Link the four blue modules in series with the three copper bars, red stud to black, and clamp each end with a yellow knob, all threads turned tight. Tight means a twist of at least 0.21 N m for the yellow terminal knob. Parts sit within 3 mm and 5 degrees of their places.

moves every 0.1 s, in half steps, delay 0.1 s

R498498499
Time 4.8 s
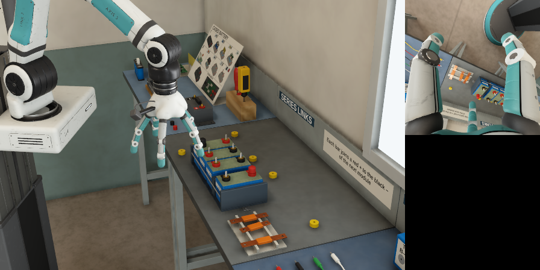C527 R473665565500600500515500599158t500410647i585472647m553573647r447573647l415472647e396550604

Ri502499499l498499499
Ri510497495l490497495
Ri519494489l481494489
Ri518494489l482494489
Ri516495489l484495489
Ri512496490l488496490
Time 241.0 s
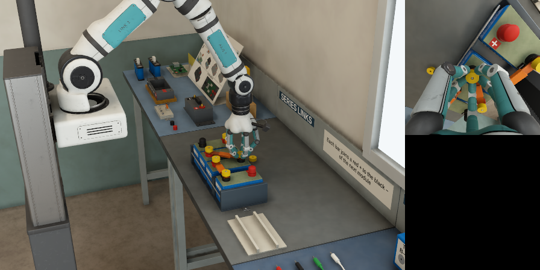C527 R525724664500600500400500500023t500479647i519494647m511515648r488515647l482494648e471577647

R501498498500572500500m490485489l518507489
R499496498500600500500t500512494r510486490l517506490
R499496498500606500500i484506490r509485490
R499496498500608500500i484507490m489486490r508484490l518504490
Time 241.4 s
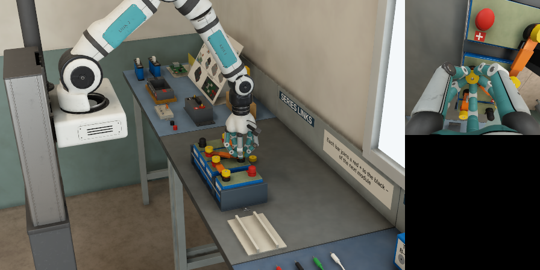C527 R525725664500600500414500552021t500481646i517493646m511514646r490516646l482495646e471577647

R499496498500608500500
R499496498500608500500
R499496498500608500500
R499496498500608500500
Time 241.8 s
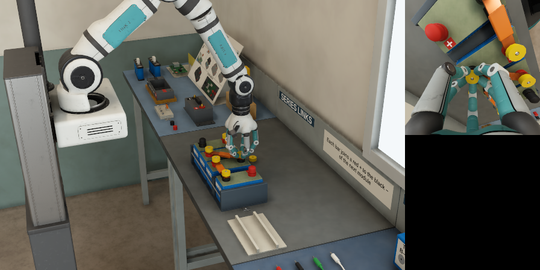C527 R525725664500600500477500597021t500481646i517494646m511514646r490515646l483495646e471577647

R499496498500608500500
R499496498500608500500
R499496498500608500500
R499496498502608499500
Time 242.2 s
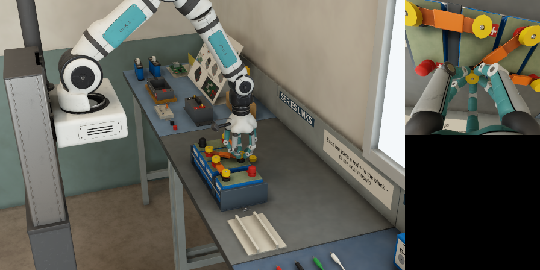C527 R525725664500600500554500584021t500481646i517494646m511515646r490515646l483495646e471577647

R497496497502608499500i485508490r507484490l518504489
R499496498500608500500
R499496498499606502500
R499494498500606500500
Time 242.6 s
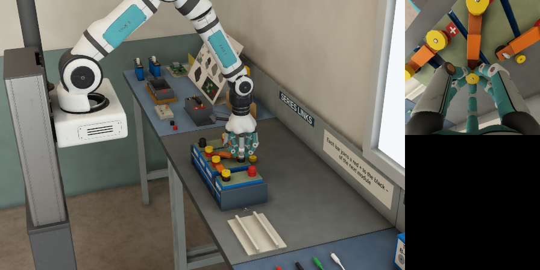C527 R525725664500600500598500520021t500481646i518494646m510515646r489515646l483494646e471577647

R499494498500608500500
R499496498502608501500
R497496497502608499500i485506491m491485490
R496494499501608498500
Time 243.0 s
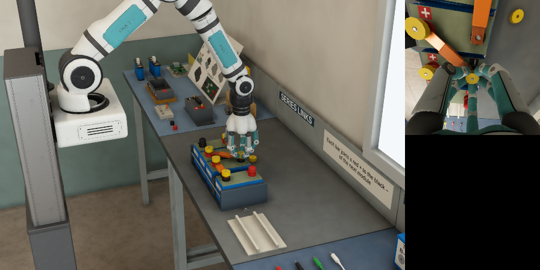C527 R525725664500600500582500443021t500480646i518495646m510515646r489515646l483494646e471577647

R498494499500608500500
R498494499500608500500
R498494499500608500500
R498494499500608500500
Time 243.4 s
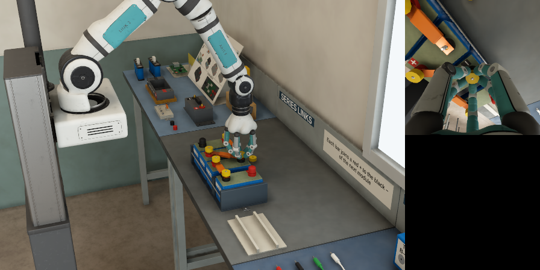C527 R525725664500600500517500401021t500481646i518493646m512514646r490516646l483495646e471577647

R498494499502608501500i485510491m487487490r506483490l518502490
R500494500501608498500m486488490r505482490l518499490
R501494498500610500500i486514491m484489490l519496491
R501494498500582500500i487516491m483490490r504482491l519494491
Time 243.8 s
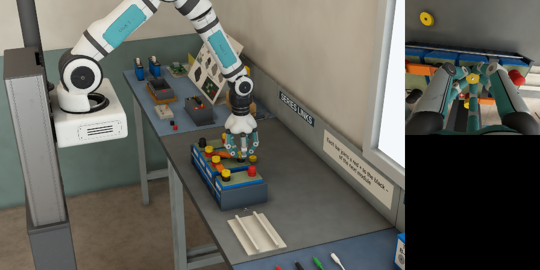C527 R525725664500600500442500419021t500482645i517489646m515511646r491516646l483499645e471577647

R501494498500540500500i487517490m481492490r503482491l519492491
Ri487518490m480492490r502481491l520491490
Ri487519490m479493490l520489490
Rt500510495i487517490m481492490r503482491l520491490
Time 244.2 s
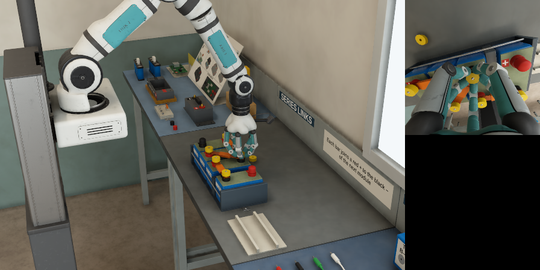C527 R525725665500600500422500437021t500482645i517489646m515511646r492516646l482499646e471577647

R499494498t500505498i493506496m492495496r502492496l509498496
Rt500499500i500499500m500499500r501500500l500501500
R500482500500496500500m501500500r500501500l499500500
R502468507500486500500i501501500m500501500r499500500
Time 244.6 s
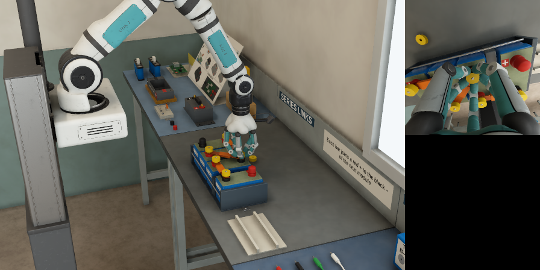C527 R525724665500600500423500437023t500480646i517488646m517511647r492518646l481500646e471577647

R509462529501466498500t500499499i501501499m500501499l500498499
R518466557500446500500t500496500i504501500m501505500r497502500l496497500
R526476580499424502500t500493501i507501500m501508500r494504500l493494501
R529488591500408500500t500495501i506502501m500508500l494494501
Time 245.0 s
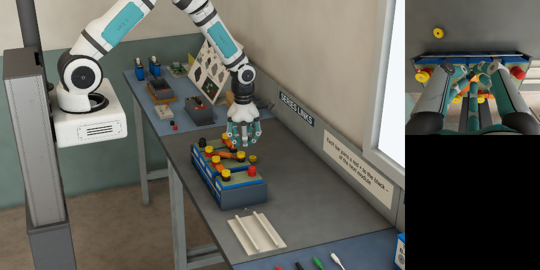C527 R528717673500600500446500416027t500478645i519489646m517514646r490518646l480498646e468575649

R529504591500398500500t500497501i505502501
R530518589500394500500m499503500
R526540578502394501500r499501500l499499500
R522562564502394501500
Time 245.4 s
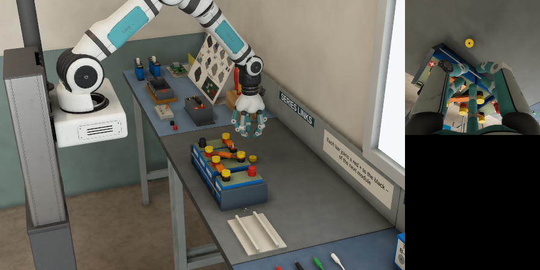C527 R535719694500600499519499402036t500474646i525492647m516521646r486521646l475493646e470583659

R513576543502396501500l500499500
R508578525502396499500
R504564509502404499500
R499542502501418498500
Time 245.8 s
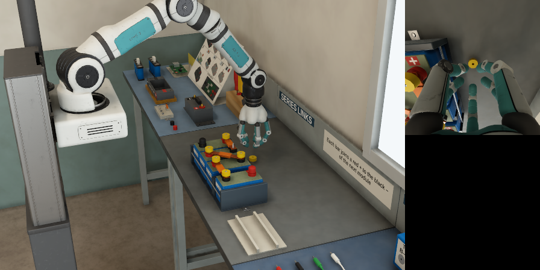C527 R538736702500600500582500443036t500474647i525492647m516521646r485522646l475492646e476597666

R498524499501440498500
R499512498500462500500
R499506498500480500500
hold
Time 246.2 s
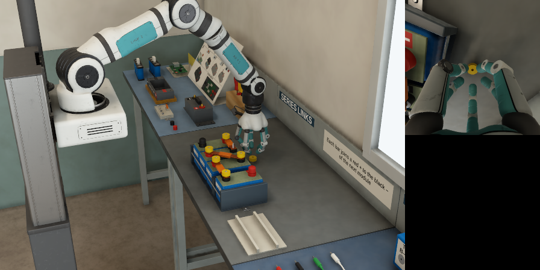C527 R538741703500600500598500479036t500474647i525492647m516521646r485522646l475492646e478603668

hold
hold
hold
R501512496502500501500
R501528496
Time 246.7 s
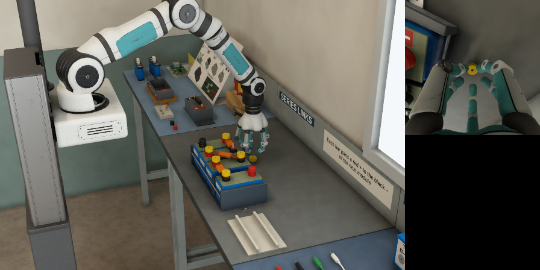C527 R538741703500600500598500481036t500474647i525492647m516521646r485522646l475492646e478603668

R499536496
R499534498t500502500i498501499m499499500r500499500l501500500
R499522498t500505500i495502499m497497500r502497500l504501500
R497510497i495502500
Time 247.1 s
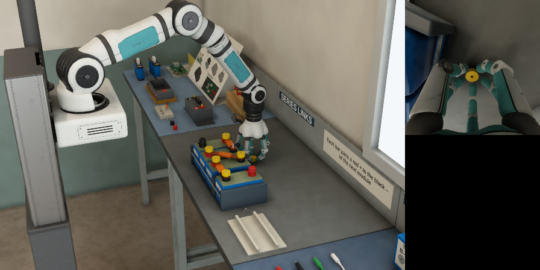C527 R538749703500600500598500481035t500475647i524492647m515521646r485521646l475492646e480609669

R499504498t500505500i496501500m497497500r502497500l504502500
Rt500505500i496501500m497496500r502496500l505502500
Rt500505500i495501500
R499498498t500505500m497496500r502496500l505501500
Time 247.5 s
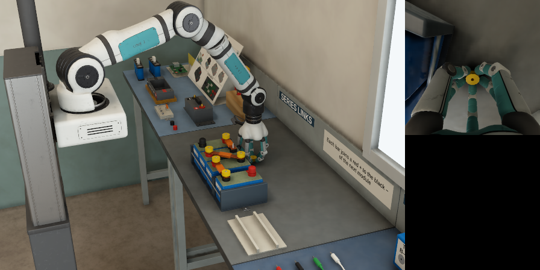C527 R538750703500600500598500481025t500481647i520494647m512517647r487518646l480494647e480610669

Rt500501499i498500499m499498499r501499499l502500499
Rt500506496i492503495m495493495r505494496l509503495
R499498498500498500500t500510494i486505491m491487491r509488492l515505491
R499488498500490500500t500513492i482506489m489485489r511485490l518506489
R499476498500478500500t500512493i483505490
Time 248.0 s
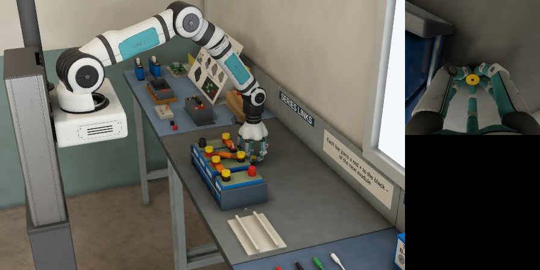C527 R538750703500600500598500481022t500482646i518494646m511516646r488516646l481494646e480610669

R499462498500456500500
R497450497500434500500l517505490
R495438495500416500500r510487491
R496432493500402500500
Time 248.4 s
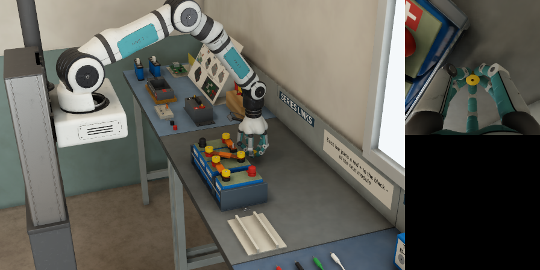C527 R538743702500600500599500512021t500483646i518495646m511515646r488516646l482495646e479604668

R494428490500396500500
R491428487500394500500
R486432484500394500500
R481436480500396500500
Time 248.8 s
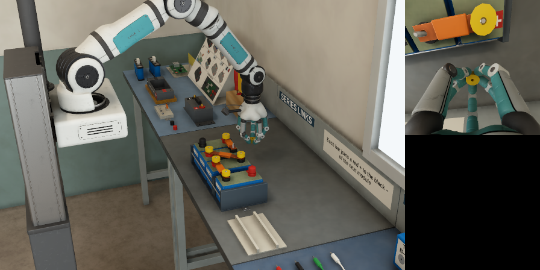C527 R537728701500600500564500577021t500483646i518495646m511515646r489516646l482495646e474593665

R474444472500398500500
R468452464500398500500
R460470456500398500500
R456486450500398500500
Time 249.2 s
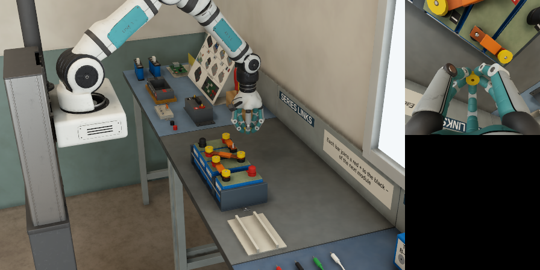C527 R532717696500600501493499600021t500483646i518495646m511515646r489516646l482495646e468581660

R457500453500398500500
R462504456500398500500
R468508464498398499500
R476510475498398499500t500511494m489486490l518504490
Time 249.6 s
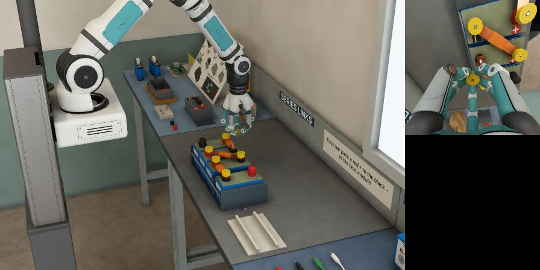C527 R523716686500600501426499567021t500483646i518495646m511515646r489516646l482495646e465575656

R486510484500404500500
R492508490500418500500
R496506493500440500500
R497504497500462500500
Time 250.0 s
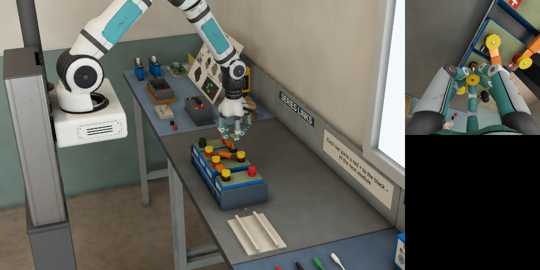C527 R520718682500600500400500504021t500483646i518495646m511515646r489516646l482494646e464574655

R497502497500480500500
R499500498
hold
hold
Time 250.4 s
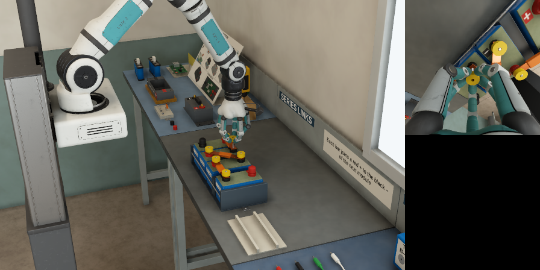C527 R519719682500600500401500485021t500483646i518495646m511515646r489516646l482494646e465574655

hold
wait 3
R499500498
R499504498
R499508498501498498500
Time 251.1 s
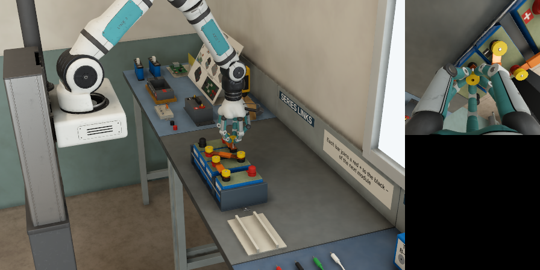C527 R519719682500600500401500486021t500483646i518495646m511515646r489516646l482494646e465574655

R499508498
R499508498i483504490m488487490r511487490l517505490
R499508498
R499508498
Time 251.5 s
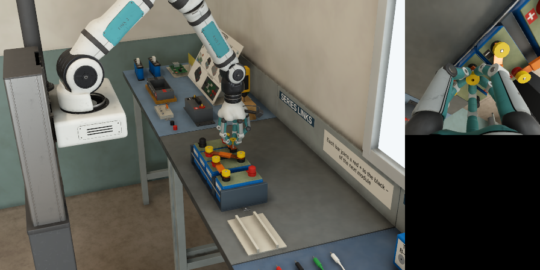C527 R519722682501600500401501485021t500483646i518494646m511516646r489516645l482494646e466576656

R499508498
R499510498
R499510498
R499506498
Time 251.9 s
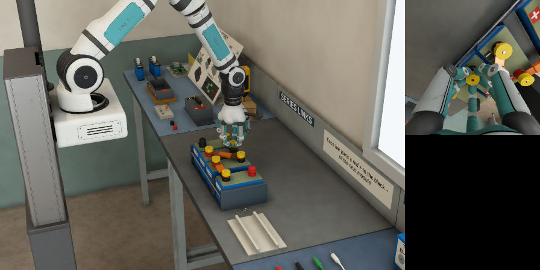C527 R519724682501600500401501485021t500483646i518494646m511515646r489516645l482494646e467577656

hold
R499500498
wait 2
R499500498500544500500
R499500498502588501500
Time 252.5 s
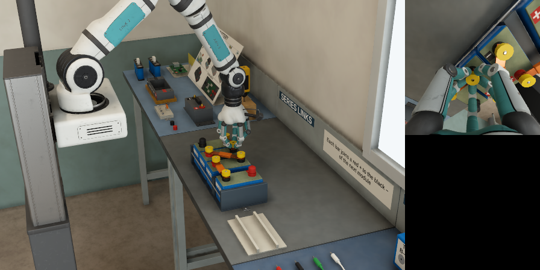C527 R519724682501600500401501489021t500483646i517494646m511515646r489516645l482494646e467578656

R499500498502606501500
R499500498499608502500
R498500499499610502500
R498500499500610500500
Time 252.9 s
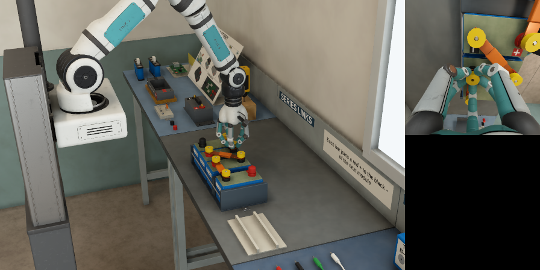C527 R519724682500600500421500561021t500483646i518494646m511515646r489516645l482495646e467578656

R498500499500608500500
R498500499500608500500
R500500500502608501500
R500500500502608501500
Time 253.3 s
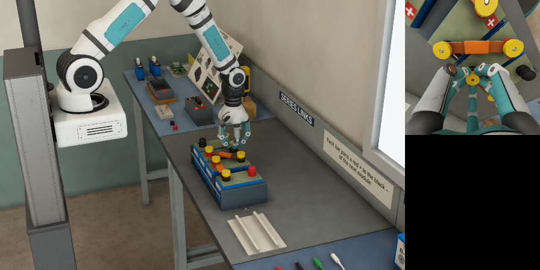C527 R519724682500600500489500599021t500483646i518494646m511515646r489516645l482494646e467578657

R501500498500608500500m488487491r510487492l517504491
R501500498500608500500
R500500500501608498500
R501500498501610498500
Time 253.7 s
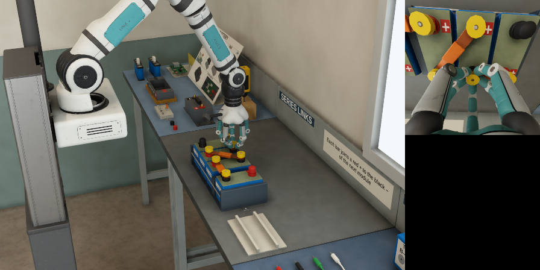C527 R519724682500600500563500578021t500483646i518494646m511515646r489516645l482494646e467578656

R501500498502610501500
R501500498502608501500
R501500498500608500500
R501500498500608500500
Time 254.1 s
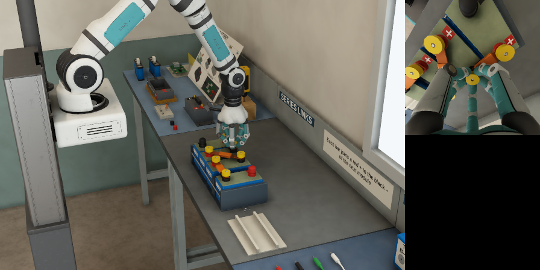C527 R519724682500600500600500509021t500483646i518494646m511515646r489516645l482494646e467578656

R501500498500608500500
R499500496500608500500
R499500496500608500500
R499498496501608498500
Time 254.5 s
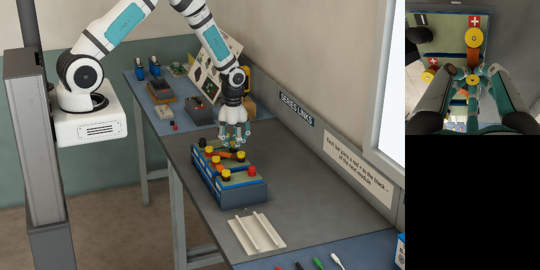C527 R519724683500600500577500436021t500483646i518494646m511515646r489516645l482494646e467578657

R499498496501610498500
R499500498502610501500
R499500496502608501500
R497498495500608500500
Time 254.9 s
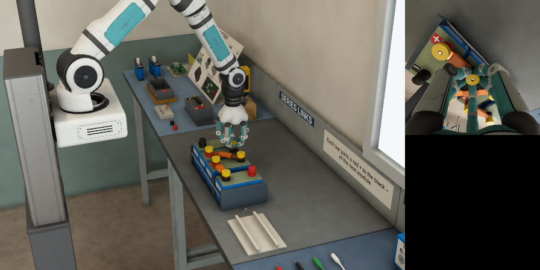C527 R519725683500600501507501400021t500483646i518494646m511515646r489516646l482494646e467578656

R497498497500606500500t500510495i485505492m489489492r509488492l516504491
R497500497500592500500t500505498i493502497m495495497r504495497l508502497
R497498497500572500500t500499500i499500500m500499500r500500501l499500500
R497498497500528500500i501500500m500501500r500501500
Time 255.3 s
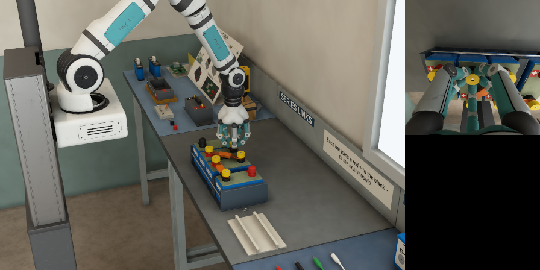C527 R519724682501600500439501420022t500482646i518494646m512515646r489516646l481494646e467577656

R497500497500478500500m500501499
R499500498500436500500t500500499i500500499m500501499r499501499l499500499
R499500498500408500500t500499499i501499499m501502499r499502499l498500499
R499498498500396500500t500497499i503498499m502503500r498504500l496499500
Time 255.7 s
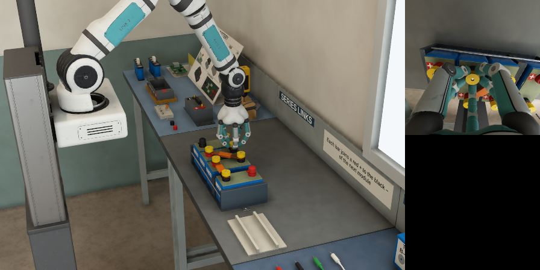C527 R519725682500600500460500408025t500480646i520493646m512516646r487517646l480494646e467577656

R499498498500394500500t500497499l497499500
R499498498500392500500t500497500i502500500r499501500
R499498498500392500500
R499498498500394500500i501500501r500500501l500500501
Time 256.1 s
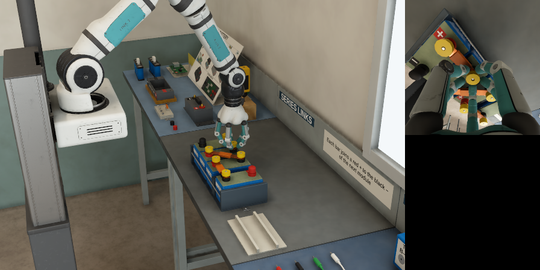C527 R519725682500600500537500407032t500476646i522492646m514519646r486520646l477493646e467578656

R501498498500394500500t500499501i501500501m500501501
R501498498500392500500l500500501
R499498498500392500500
R499498498500394500500
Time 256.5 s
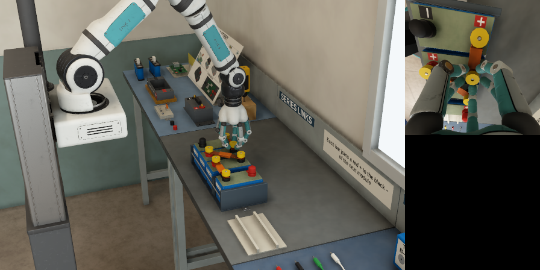C527 R519725682500600500592500462033t500475647i524492647m514520647r486520647l477493647e467578657

R499498498502394501500r499500500
R499498498502392501500
R499498498501392498500
R499496498501394498500
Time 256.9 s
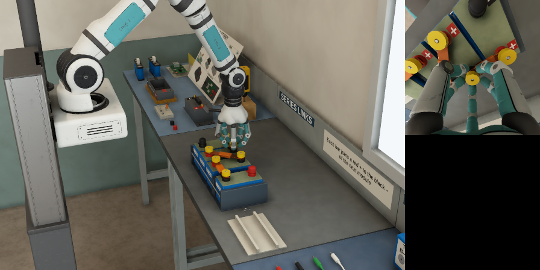C527 R519725682500600500592500539033t500475647i524492647m514520647r485520647l477493647e467578656

R499496498500394500500
R499498496500394500500
R499500498500392500500
R499498498500392500500
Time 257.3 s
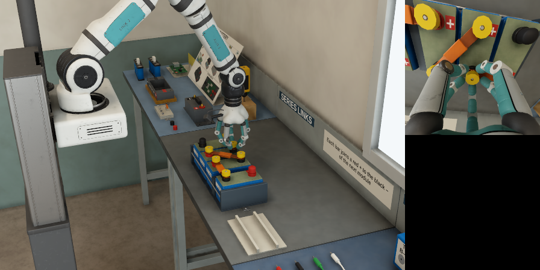C527 R519724682500600501537500593034t500475647i524492647m514520647r485520647l477493647e467577656

R499498498501394498500
R499498498501394498500
R499498498500392500500
R499498498500392500500
